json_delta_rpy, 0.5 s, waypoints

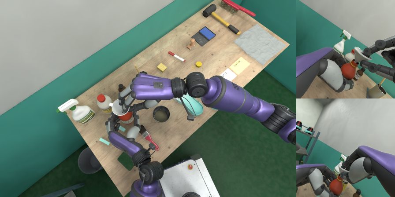R 728 205 235, 6 66 -75, 40 67 62, 2, tips 27 63 218, 42 91 220, 11 93 219, -18 75 98, -39 73 89. L 737 234 104, 85 -35 -39, -38 -93 0, 72, tips 26 -31 218, 37 -129 219, 7 -130 219, -22 -127 213, -48 -127 191. Camera 467 182 996, 33 -11 -94, -36 -93 -2

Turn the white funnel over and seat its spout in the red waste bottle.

{"right": {"position": {"x": 0.4, "y": 0.0, "z": -10.7}, "rotation": {"roll": -0.2, "pitch": 0.0, "yaw": -0.1}, "grip": 0.00, "thumb": {"thumb_x": 1.5, "thumb_y": 9.8, "thumb_z": -2.8}, "index": {"index_x": -1.2, "index_y": -4.6, "index_z": -1.6}, "middle": {"middle_x": 0.0, "middle_y": -4.2, "middle_z": -2.1}, "ring": {"ring_x": -0.4, "ring_y": 0.6, "ring_z": -0.5}, "little": {"little_x": 0.8, "little_y": -0.1, "little_z": 0.0}}, "left": {"position": {"x": -0.1, "y": 0.1, "z": -0.1}, "rotation": {"roll": -0.1, "pitch": 0.0, "yaw": 0.0}, "grip": 0.34, "thumb": {"thumb_x": -0.4, "thumb_y": -9.0, "thumb_z": -1.0}, "index": {"index_x": -0.1, "index_y": 4.5, "index_z": -0.5}, "middle": {"middle_x": 0.1, "middle_y": 2.3, "middle_z": -0.8}, "ring": {"ring_x": 0.1, "ring_y": 1.3, "ring_z": -0.2}, "little": {"little_x": 0.0, "little_y": 0.2, "little_z": 0.0}}}
